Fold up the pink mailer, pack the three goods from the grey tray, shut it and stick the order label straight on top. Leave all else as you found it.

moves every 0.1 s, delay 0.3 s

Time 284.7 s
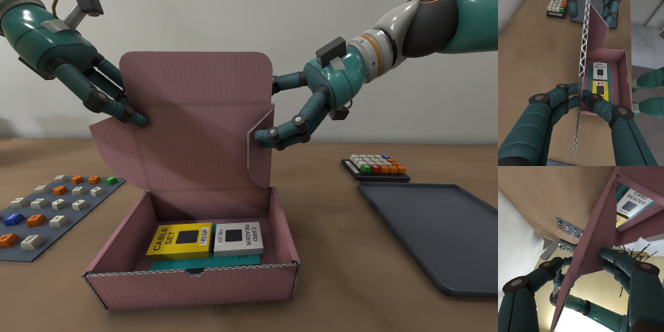C528 R504516322413550500522539411056t500465645i512536646m488541647e608482270 L458515320564576508512501401000t500507645i512493646m488492646e380453256 E500528

R495501503490503499500t500504500i500495500
R495501504486502497500t500504500i500494500m500496500
R495502505483501496500t500504500i500494500m500496500
R495501506482501496500t500504499i500494499m500496499
R496501505483501497500t500504499i500494499m500496499
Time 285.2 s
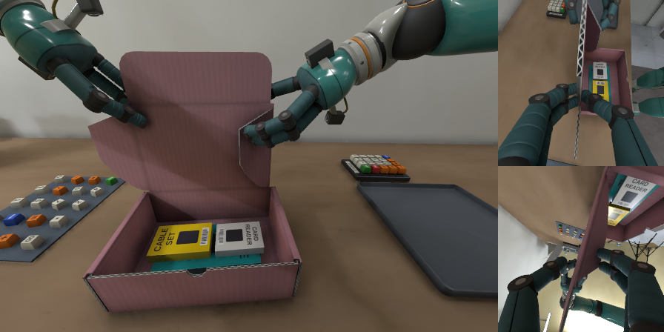C528 R502517323414550499516525405043t500471645i512530646m488534647e606482271 L458515320564576508512500401000t500507645i512493646m488493646e380453256 E500528

R498500503490500498500i500495499m500496499
R499500502497500499500t500502500i500496500
Rt500502500i500496500m500496500
Rt500503500i500495500m500496500
R500500500t500504499i500495499m500495499
